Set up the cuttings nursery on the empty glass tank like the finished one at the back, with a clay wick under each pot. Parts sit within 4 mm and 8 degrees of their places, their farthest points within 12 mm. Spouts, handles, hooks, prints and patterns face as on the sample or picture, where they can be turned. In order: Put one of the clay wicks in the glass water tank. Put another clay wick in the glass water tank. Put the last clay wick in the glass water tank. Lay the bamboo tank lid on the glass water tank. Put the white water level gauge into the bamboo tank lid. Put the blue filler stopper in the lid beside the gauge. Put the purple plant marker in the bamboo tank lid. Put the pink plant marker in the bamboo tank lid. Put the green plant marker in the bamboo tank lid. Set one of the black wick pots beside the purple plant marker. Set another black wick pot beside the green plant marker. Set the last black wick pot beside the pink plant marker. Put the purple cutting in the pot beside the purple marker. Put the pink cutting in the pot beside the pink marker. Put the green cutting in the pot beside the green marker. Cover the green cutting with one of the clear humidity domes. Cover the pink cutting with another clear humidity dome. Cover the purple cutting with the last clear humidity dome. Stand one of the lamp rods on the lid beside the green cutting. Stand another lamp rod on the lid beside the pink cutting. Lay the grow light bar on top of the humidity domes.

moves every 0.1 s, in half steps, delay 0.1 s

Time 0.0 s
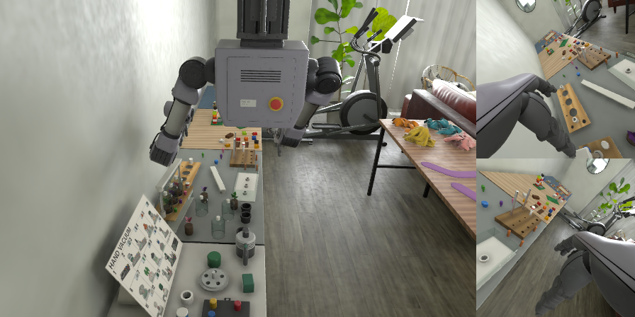C527 R559715695500600500505500600096t515488623i526605624m505606625r484606622l460602603e555648593 L431686664500600500495500400096t515512623i526395624m505394625r484394622l460398603e429653561

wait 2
Lr501511501l500502501
Lr504542494l505524507
Lr505563467l511553495
Lr503551447l512560467
Lr501522457l507538454
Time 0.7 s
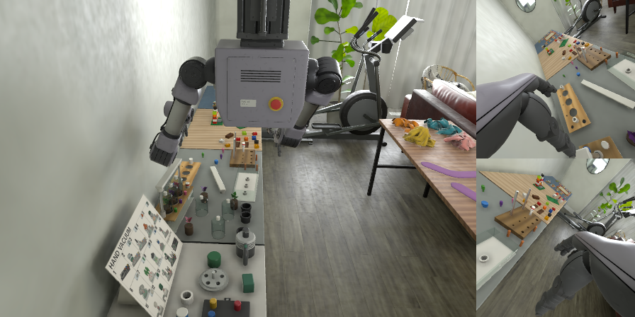C527 R559715695500600500505500600096t515488623i526605624m505606625r484606622l460602603e555648593 L431686664500600500495500400096t515512623i526395624m505394625r489457591l471452598e429653561

Lr500504479l502511466
Lr500501493l499499485
Lr500500495l500499493
R506494501 Lt500497501i500503501m500504500
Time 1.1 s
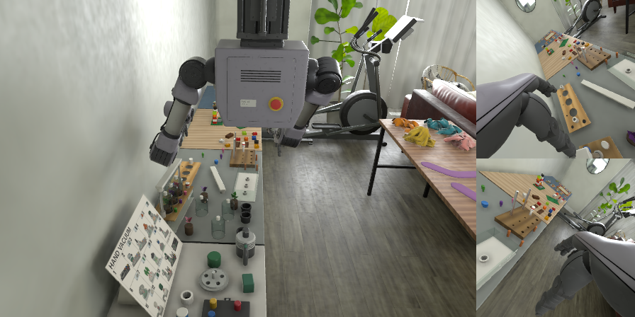C527 R559715695500600500505500600096t515488623i526605624m505606625r484606622l460602603e555648593 L431686664500600500495500400096t515512623i526395624m505394625r489461568l473462562e429653561

R518484501 Lt500493501i499507501m500507500
R536468501 Lt500490501i499510501m500510500
R554454502 Lt500489501i499510500m500511500
R572440505 Lt500490500i499510500m500511500
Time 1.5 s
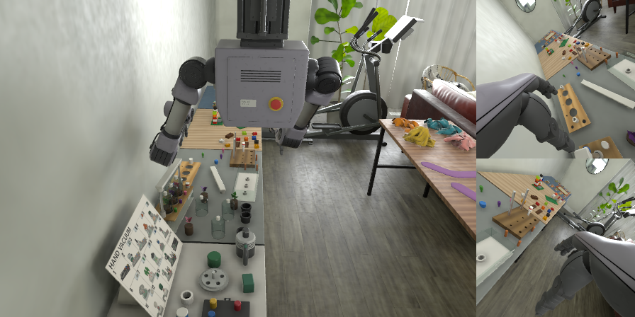C527 R567708695500600500505500600096t515488623i526605624m505606625r484606622l460602603e559649592 L431686664500600500495500400082t515502624i525405626m505404625r489460566l473462559e429653561

R578436505 Lt500489500i499510500m500511500
R580434506 Lt500489500i499510500m500511500
R576434503 Lt500489500i499510500m500511500
R560456503 Lt500489500i499510500m500511500
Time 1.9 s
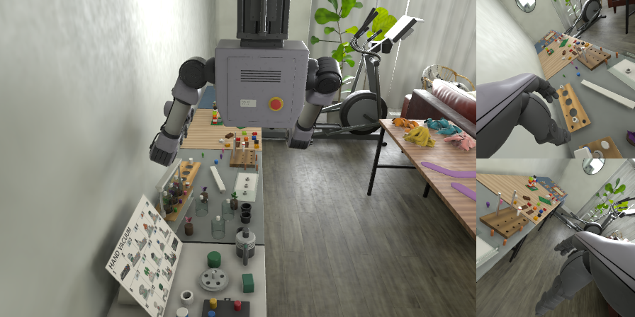C527 R581696696500600500505500600096t515488623i526605624m505606625r484606622l460602603e569650593 L431686664500600500495500400059t515491625i524417626m505417625r489460566l473462559e429653561

R538488502 Lt500490500i499511500m500511500
R520506501 Lt500491500i499511500m500511500
R506508501 Lt500491500i499506500m500507500
R502504500 Lt500491500i499506500m500505500
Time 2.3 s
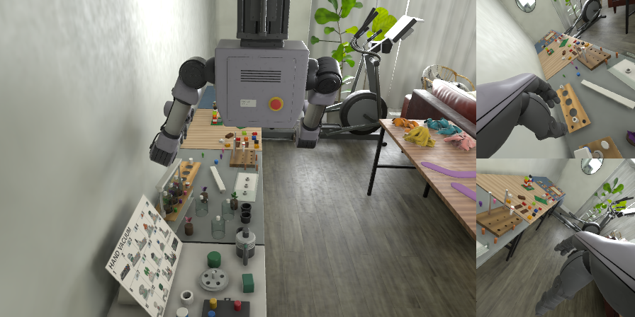C527 R589693697500600500505500600096t515488623i526605624m505606625r484606622l460602603e573650594 L431686664500600500495500400031t515477625i522431626m505431625r489460566l473462559e429653560

Lt500496500i500504500m500504500
Lm500501500
Lt500494498i500505499m500504499r500500499l500500499
Lt500498500i500501500m500501500r500500499l500501500
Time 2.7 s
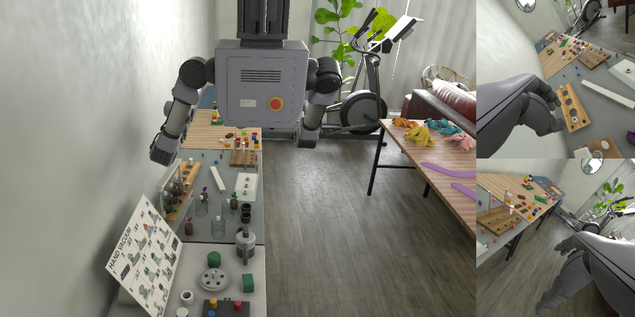C527 R589693697500600500505500600096t515488623i526605624m505606625r484606622l460602603e573650593 L431686664500600500495500400023t515473625i522435626m505434625r489460566l473462559e429653561

Lr500499500l500500501 B502499500
Lr500500501l500500501 B508495500
Li500499500 B516489500
B523483500
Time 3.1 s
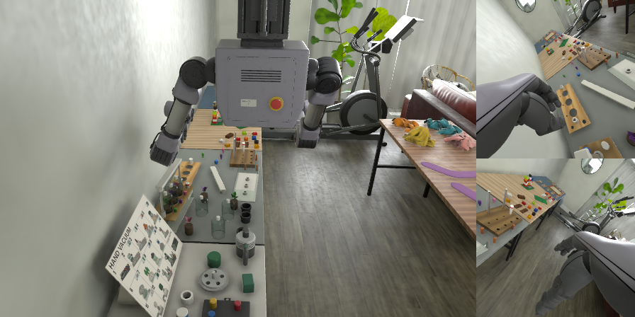C527 R591694700500600500505500600096t515488623i526605624m505606625r484606622l460602603e576650597 L434686667500600500495500400020t515471625i522435626m505436625r489460566l473463560e432653564

B530478500
B537474499
B543471499
B548467500
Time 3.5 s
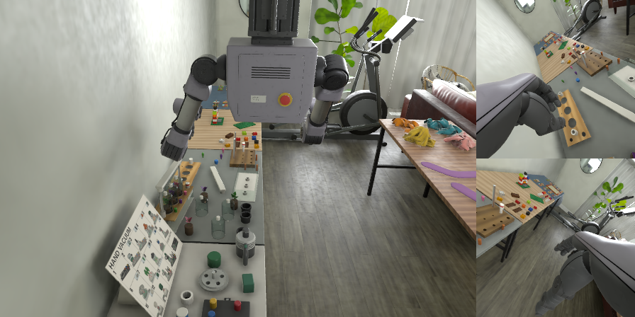C527 R603694714500600500505500600096t515488623i526605624m505606625r484606622l460602603e587650611 L445686683500600500495500400021t515471625i522435626m505436625r489460567l473463560e443653579

B552465500
B554463499
B556461499
B557460500
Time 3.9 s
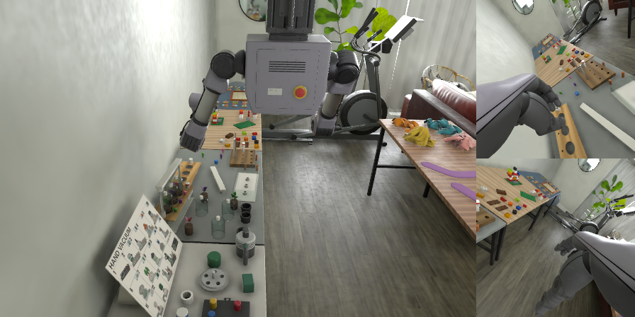C527 R620694737500600500505500600096t515488623i526605624m505606625r484606622l460602603e604650634 L463686705500600500495500400021t515471625i522435626m505436625r489460567l473463560e460653601

B557461500
B555462499
B551465499
B547467500
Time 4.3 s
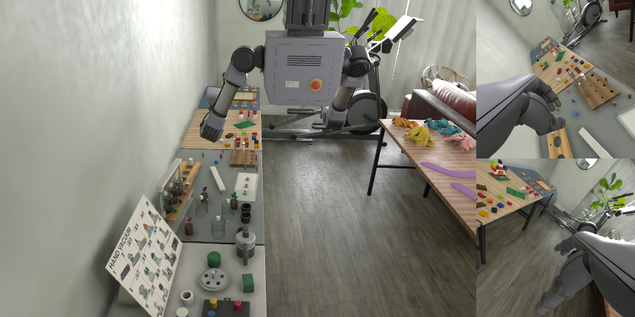C527 R637693758500600500505500600096t515488623i526605624m505606625r484606622l460602603e623650657 L479686726500600500495500400021t515471625i522435626m505436625r489460567l473463560e478653625

B542470500
B537474499
B532478499
B525483500
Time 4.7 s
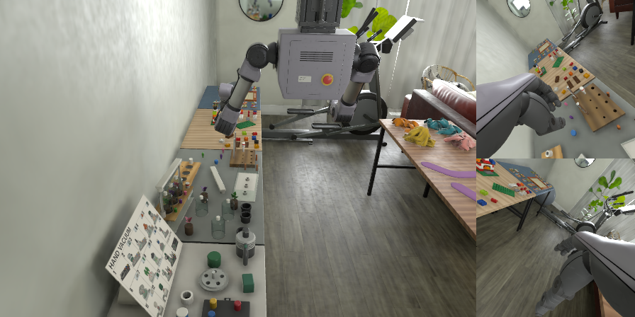C527 R652693776500600500505500600096t515488623i526605624m505606625r484606622l460602603e635650673 L494686745500600500495500400021t515471625i522435626m505436625r489460567l473463560e491653641

B518488500
B509494500
hold
hold
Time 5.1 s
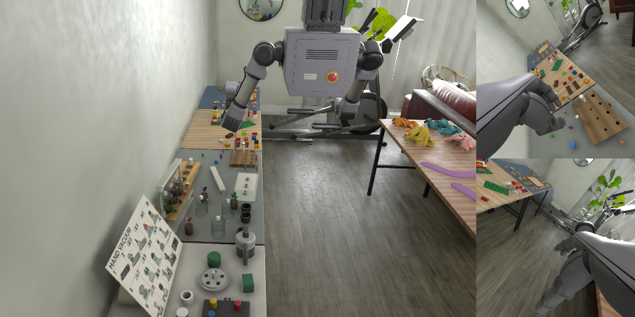C527 R655693781500600500505500600096t515488623i526605624m505606625r484606622l460602603e639650678 L497686750500600500495500400021t515471625i522435626m505436625r489460567l473463560e495653646

hold
hold
hold
hold
R500508500e500508500 L500508500e500508500
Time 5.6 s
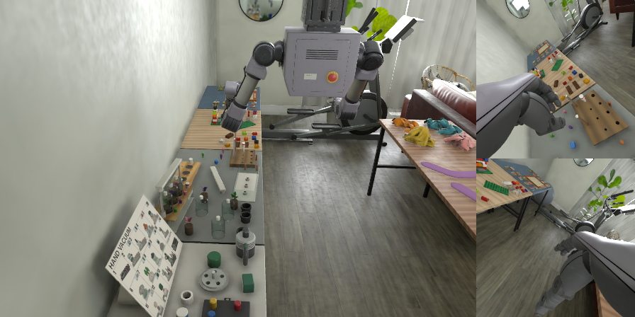C527 R655694781500600500505500600096t515488623i526605624m505606625r484606622l460602603e639650678 L497686750500600500495500400021t515471625i522435626m505436625r489460567l473463560e495653646

R500522500e500522500 L500522500e500522500
R500536500e500536500 L500536500e500536500
R500548500e500542500 L500548500e502544498
R500554500e500544500 L500554500e504546499
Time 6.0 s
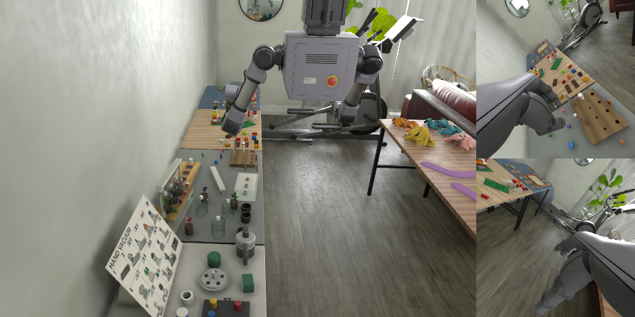C527 R655701781500600500505500600096t515488623i526605624m505606625r484606622l460602603e639657678 L497694750500600500495500400021t515471625i522435626m505436625r489460567l473463560e495660646

R500550500e500542498 L500550500e502544498
R500542500e500542500 L500542500e500542500
R500536500e500540500 L500538500e500540500
R500540500e500542500 L500540500e500540500
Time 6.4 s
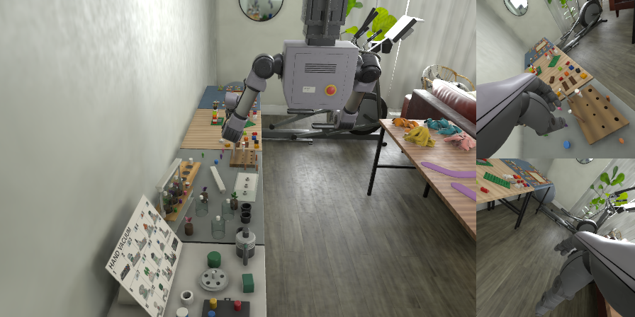C527 R655711781500600500505500600096t515488623i526605624m505606625r484606622l460602603e639666678 L497704750500600500495500400021t515471625i522435626m505436625r489460567l473463560e495669646

R500540500e500540500 L500540500e500540500
R500536500e500540500 L500534500e498540500
R500524500e500538500 L500524500e494536501
hold
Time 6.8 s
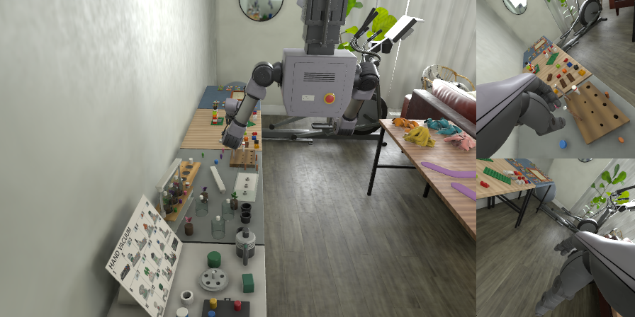C527 R655718781500600500505500600096t515488623i526605624m505606625r484606622l460602603e639674678 L497711750500600500495500400021t515471625i522435626m505436625r489460567l473463560e495678646

hold
hold
hold
hold
L510510503506506501500
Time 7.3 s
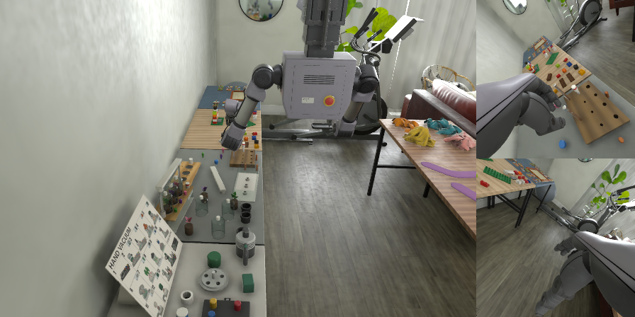C527 R655718781500600500505500600096t515488623i526605624m505606625r484606622l460602603e639675678 L497711750500600500495500400021t515471625i522435626m505436625r489460567l473463560e494678646

L523522507512514502500
L543542512522524501500
L558560519530532502500
L569572522529538506500
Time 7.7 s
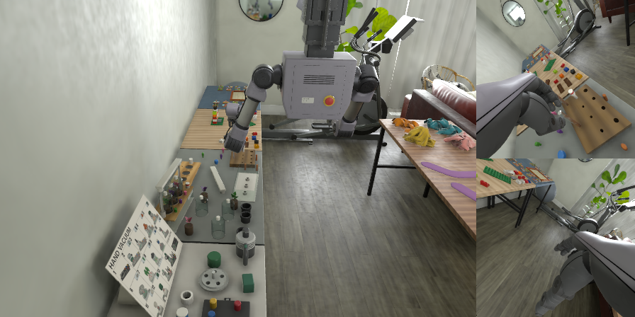C527 R655718781500600500505500600096t515488623i526605624m505606625r484606622l460602603e639675678 L504717752500599512481512402021t515471625i522435626m505435625r489460567l473463560e503681642

L579580528525544510500
L580580532510544516500
L580580536495540521500
L578574536484536524500
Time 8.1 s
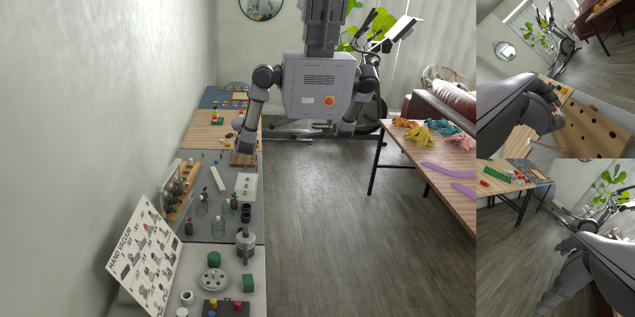C527 R655719781500600500505500600096t515488623i526605624m505606625r484606622l460602603e639675678 L520734759497597524451519415021t515471625i522435626m505435625r489460567l473463560e519685650

L572570531480532525500
L548558519485522518500
L523544507493512509500
L506526501
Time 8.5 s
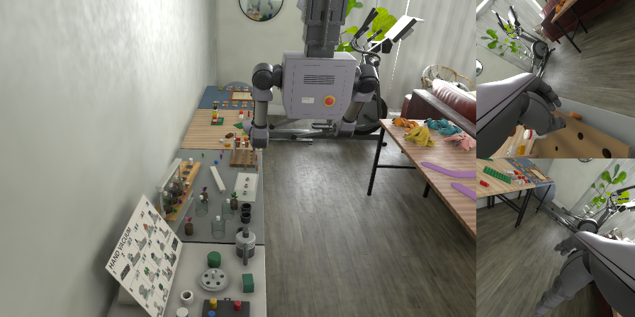C527 R655718781500600500505500600096t515488623i526605624m505606625r484606622l460602603e639675678 L533750764485598514432501426021t515471625i522435626m505435625r489460567l473463560e530683663

L502508500500500502500
hold
hold
hold
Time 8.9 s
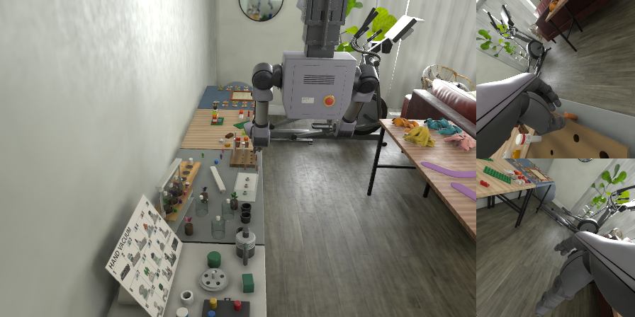C527 R655719781500600500505500600096t515488623i526605624m505606625r484606622l460602603e639675678 L533751764484598514432500426021t515471625i522435626m505435625r489460567l473463560e531683664

hold
hold
L500514502
L500530502
L500536500
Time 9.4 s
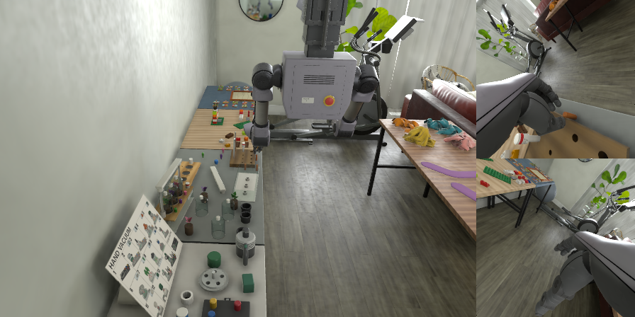C527 R655718781500600500505500600096t515488623i526605624m505606625r484606622l460602603e639675678 L533754764484598514432500426021t515471625i522435626m505435625r489460567l473463560e531683665

L500534500t500497500i500503500m500502500
L500522500t500494500i499506500m500505500
L500510500i499506500m500505500
Lt500494500i499507500m500505500
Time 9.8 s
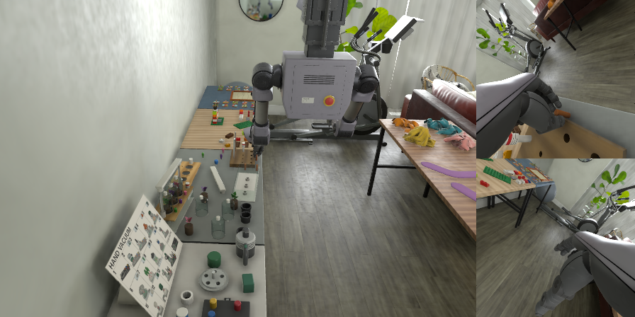C527 R655718781500600500505500600096t515488623i526605624m505606625r484606622l460602603e639675678 L533759764484598514432500426011t515466625i522440626m505439625r489460567l473463560e531682667

Lt500495500i499507500m500505500
Lt500494500m500505500
Lt500500499i500501499m500505500
L500498500t500496499i500504499m500501500
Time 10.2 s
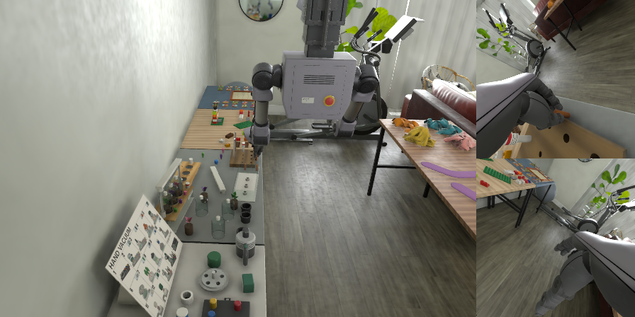C527 R655719781500600500505500600096t515488623i526605624m505606625r484606622l460602603e639675678 L533759764484598514432500426006t515465625i521443626m505445626r489460567l473463560e531682667

L500494500t501490497i499508498m500502498r500500499l500500499
L500476498t502484495i499510497m500504497r500500497l500500497
L499454492500500498500t502486496
L494428471505500495500r500500497l500500497
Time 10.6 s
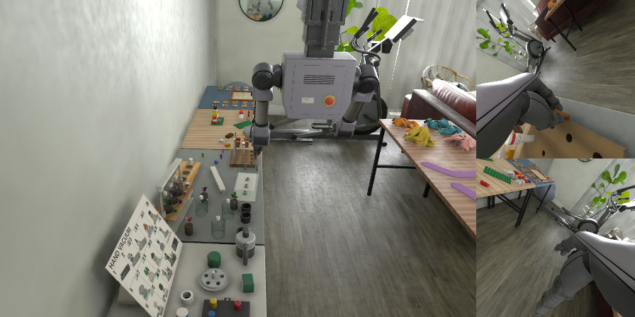C527 R655718781500600500505500600096t515488623i526605624m505606625r484606622l460602603e639675678 L533753764485598515432501426004t514463625i521444626m505445625r489460564l473462557e531683664

L486416445509498493500t502486496m500505498r500500497l500500498
L479434410514496490500t502485495i499510497r500500497l500500498
L474462387516494484500t502484494i499511496m500506497r500500497l500500498
L471480370516492484500t503483494m500507497r500500497l500500498
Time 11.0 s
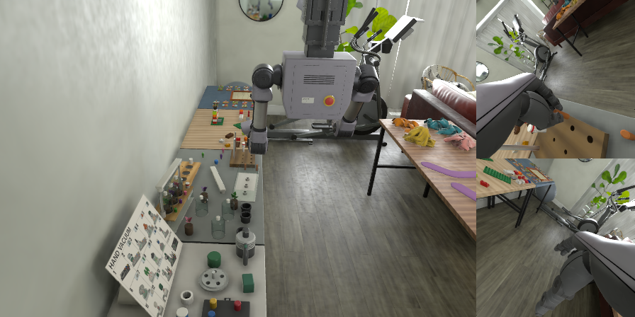C527 R655718781500600500505500600096t515488623i526605624m505606625r484606622l460602603e639675678 L529739746492597524435513425003t514463625i521444627m505444625r489460561l473462555e523685639

L471490370514492488500l500499498
L473494371509490491500r500499497l500499498
L472494373503490496500
L473492371494486501500
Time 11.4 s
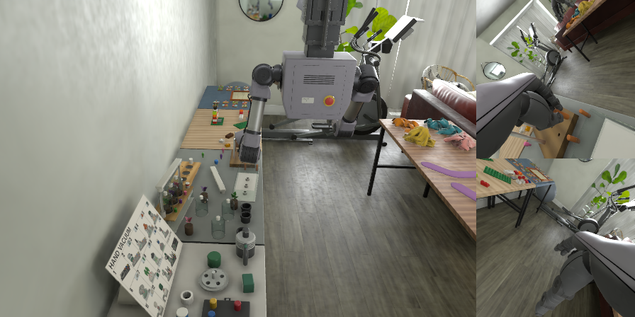C527 R655719781500600500505500600096t515488623i526605624m505606625r484606622l460602603e639675678 L522737715495596529442521421003t514463625i521444626m505445625r488459557l473462552e513677608

L474494375487484506500m500506497r500499499l500499499
L476502377480484511500
L476514385478484513500
L480540404482486512500
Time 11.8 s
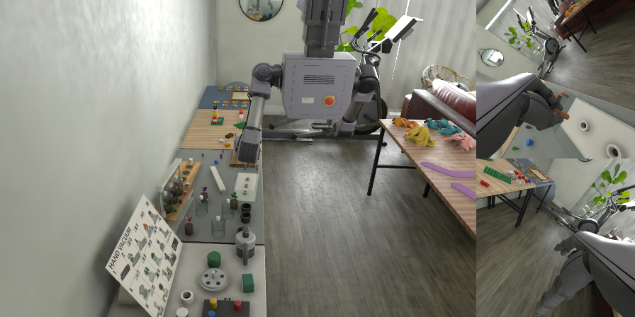C527 R655719781500600500505500600096t515488623i526605624m505606625r484606622l460602603e639675678 L517738689485598515452506413003t514463625i521444626m505445625r488458556l472461552e514665588

L488564433487490508500
L493568465
L498558486
L499534496498500502500
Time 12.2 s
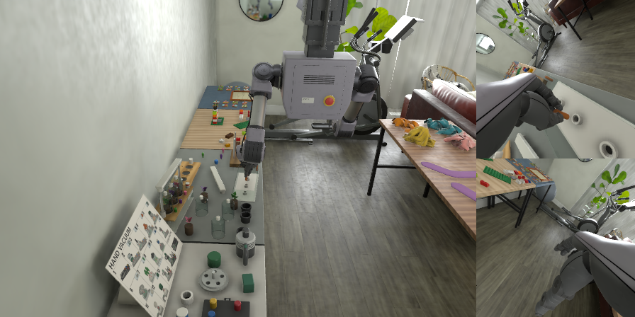C527 R655718781500600500505500600096t515488623i526605624m505606625r484606622l460602603e639675678 L515751682482598510454501411003t514463625i521444626m505445625r488458556l472461552e518664587

L500512498
hold
hold
hold
L500504500499500494500
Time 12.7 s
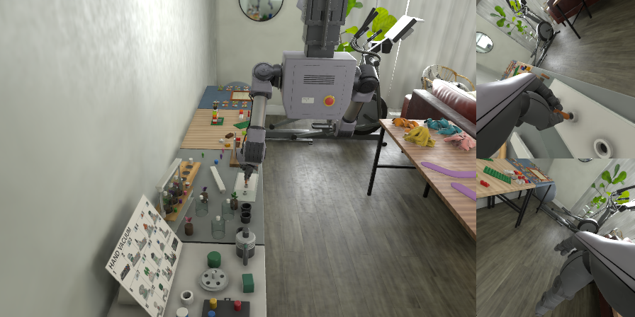C527 R655719781500600500505500600096t515488623i526605624m505606625r484606622l460602603e639675678 L515752682482598509454500411003t514463625i521444626m505445625r488458556l472461552e519665587

L498508498496498487500
L496510497496498489500
L498510500497500493500
L502510500
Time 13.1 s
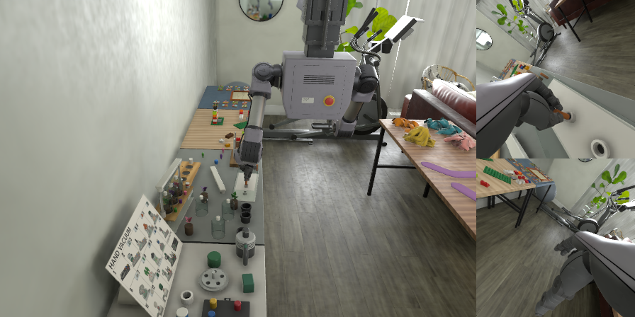C527 R655719781500600500505500600096t515488623i526605624m505606625r484606622l460602603e639675678 L515754681488599507455500411003t514463625i521444626m505445625r488458556l472461552e514665589

L500512500
L500512498
L500512498
L500510500
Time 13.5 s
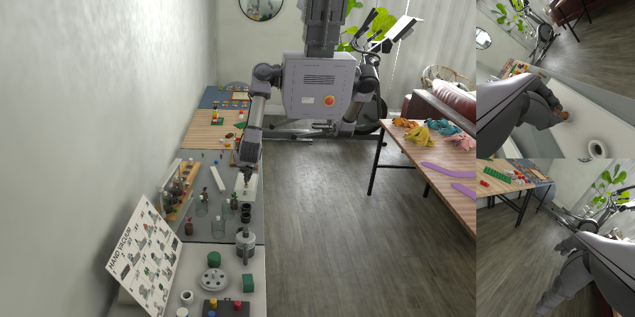C527 R655718781500600500505500600096t515488623i526605624m505606625r484606622l460602603e639675678 L515756681489599506455500411003t514463625i521444626m505445625r488458556l472461552e515666590

L500510500t503488496i499509497m500504498r500499499l500499499
hold
L500502500
Lt502486495i499510496
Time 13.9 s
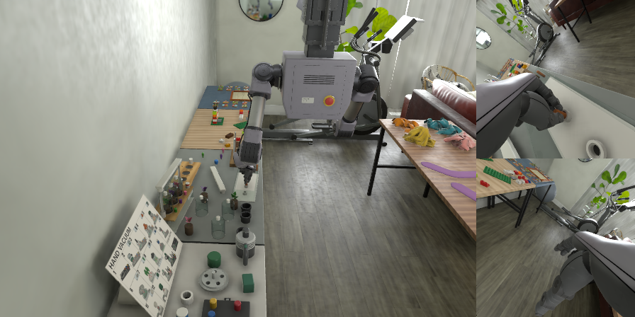C527 R655718781500600500505500600096t515488623i526605624m505606625r484606622l460602603e639675678 L515758681489599506455501411003t515463625i521444627m505445625r488457555l472460551e515666590

Lt502484495m500505498
Lt502488496i499508497m500504498
Lt501496499i500503499m500501499
Lt500501500i500499500m500499500
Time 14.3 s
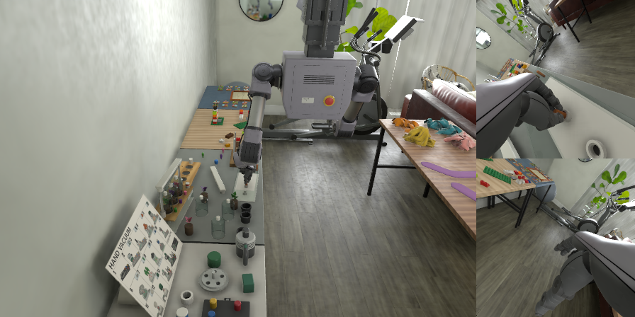C527 R655719781500600500505500600096t515488623i526605624m505606625r484606622l460602603e639675678 L515758681489599506455501411004t515464625i521444626m505445625r488457555l472460551e515666590

hold
Lt500501500i500499500m500499500
Li500499500m500499500
Lt501503500i500497500m500496500
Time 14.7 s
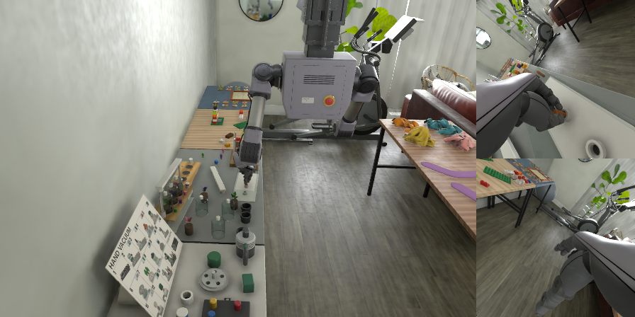C527 R655719781500600500505500600096t515488623i526605624m505606625r484606622l460602603e639675678 L515758681489599506455500411007t514466625i521443626m505444625r488457555l472460551e515666590

Lt501505499i501492499m500493500r500501503l500501502
Lt500504499i501494499r500501505l500501504
Lt500501499i500497499m500498500r500501505l500501504
L500498500t500501500i500499500m500499500r500501505l500501505
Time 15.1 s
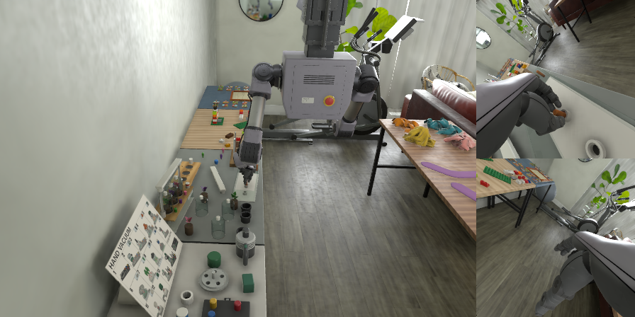C527 R655718781500600500505500600096t515488623i526605624m505606625r484606622l460602603e639675678 L515758681489599506455500411017t515470624i522437625m505438625r488458560l473461555e515666590

L500482500t500502500i500498500m500498500r500501505l500501504
L501462504500502500500r500501505l500501504
L506440517502510500500t500501500i500499500r500501503
L511426534502520500500
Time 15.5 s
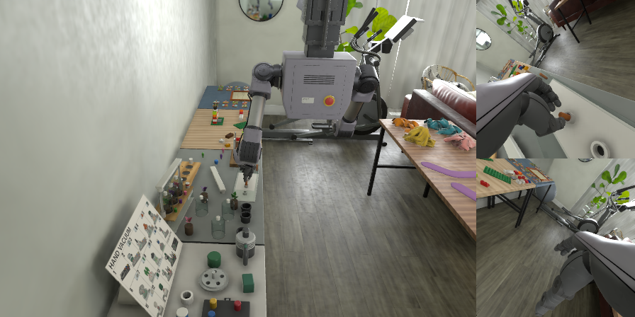C527 R655719781500600500505500600096t515488623i526605624m505606625r484606622l460602603e639675678 L516750683489599507452501412021t515471624i522435625m505435625r489460565l473462559e513664588

L521440564502536502500
L531466591501552504500
L537490607502560502500
L535504606504560503500
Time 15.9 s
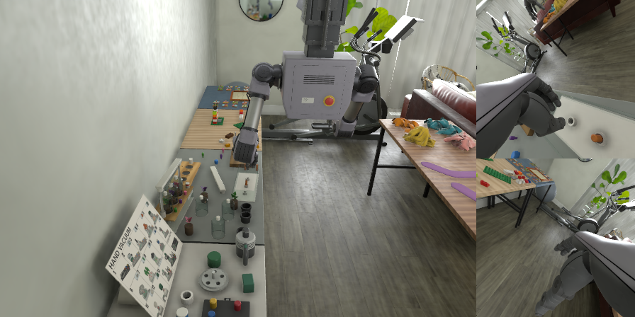C527 R655718781500600500505500600096t515488623i526605624m505606625r484606622l460602603e639675678 L523742703490599513421500438021t515471624i522435625m505435625r489460566l473462559e509673603

L535508606504562503500
L537508608504562503500
L534514602504556501500
L528524585504548501500
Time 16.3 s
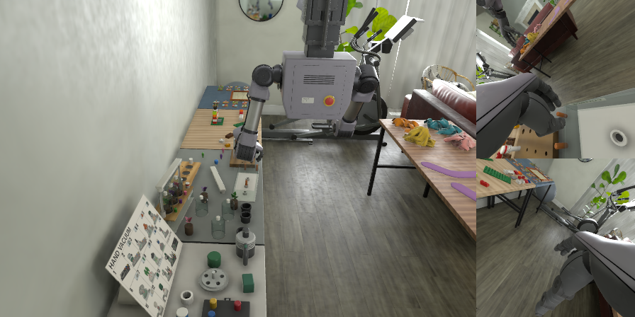C527 R655718781500600500505500600096t515488623i526605624m505606625r484606622l460602603e639675678 L530745726496598520403500477021t515471624i522435625m505435625r489460566l473462559e513683632

L517532551502530500500
L507536521500512500500
L502526502500504500500
L500512500
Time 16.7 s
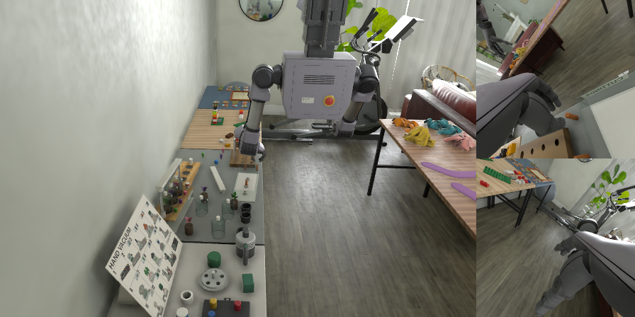C527 R655719781500600500505500600096t515488623i526605624m505606625r484606622l460602603e639675678 L532751730498598520401500488021t515471624i522435625m505435625r489460566l473462559e516685643

L500502502
L500500500
hold
hold
L500514500
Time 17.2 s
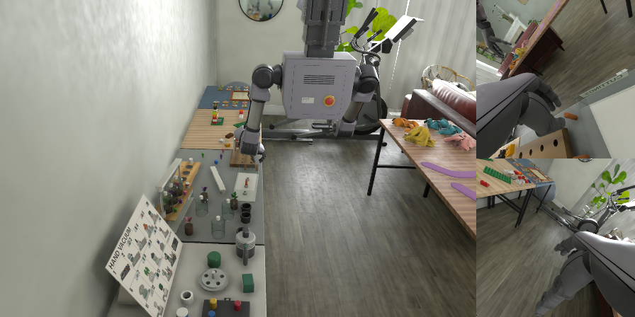C527 R655719781500600500505500600096t515488623i526605624m505606625r484606622l460602603e639675678 L532751731498598521401500488021t515471624i522435625m505435625r489460566l473462559e516685643

L500528498
L502534498
L500532500t500499500i500502500m500501500
L500522502t500495500i500505500m500504500
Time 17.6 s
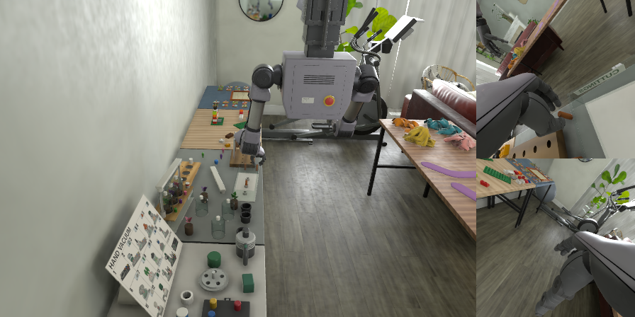C527 R655718781500600500505500600096t515488623i526605624m505606625r484606622l460602603e639675678 L532758730498598520401500488021t515471624i522435625m505435625r489460566l473462559e517685645

L500510502
Lt500496500i499505500m500504500
Lt500496500i499505500m500504500
Li499505500m500504500
